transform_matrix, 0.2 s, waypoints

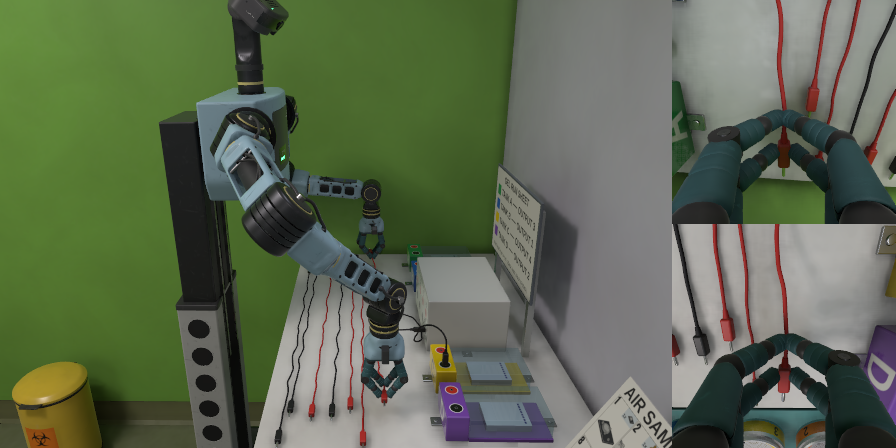R 358 -333 62, 0 0 -100, 100 3 0, 0, tips 19 -3 130, 19 7 131, -19 11 130, -19 -11 130. L 340 385 60, 0 1 -100, -99 -10 0, 0, tips 19 4 130, 19 -6 131, -19 -11 130, -19 11 130. Base. Camera 323 -1250 763, -6 94 -34, 100 5 -2
right matrix: -0.027 1.000 -0.001 0.358 1.000 0.027 0.002 -0.333 0.002 -0.001 -1.000 0.062; gripper: 0.000; thumb: 0.019 -0.003 0.130; index: 0.019 0.007 0.131; middle: -0.019 0.011 0.130; ring: -0.019 -0.011 0.130
left matrix: 0.101 -0.995 -0.002 0.340 -0.995 -0.101 0.006 0.385 -0.006 0.002 -1.000 0.060; gripper: 0.000; thumb: 0.019 0.004 0.130; index: 0.019 -0.006 0.131; middle: -0.019 -0.011 0.130; ring: -0.019 0.011 0.130
base: 0.000 0.000 0.000

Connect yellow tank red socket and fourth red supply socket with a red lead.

right matrix: 0.001 0.997 0.076 0.369 0.997 -0.007 0.075 -0.322 0.075 0.075 -0.994 0.081; thumb: 0.019 0.029 0.106; index: 0.019 -0.038 0.089; middle: -0.019 -0.032 0.093; ring: -0.019 0.032 0.093
left matrix: 0.030 -0.999 0.012 0.343 -1.000 -0.030 -0.001 0.358 0.001 -0.012 -1.000 0.076; thumb: 0.019 -0.027 0.106; index: 0.019 0.038 0.089; middle: -0.019 0.032 0.094; ring: -0.019 -0.032 0.094
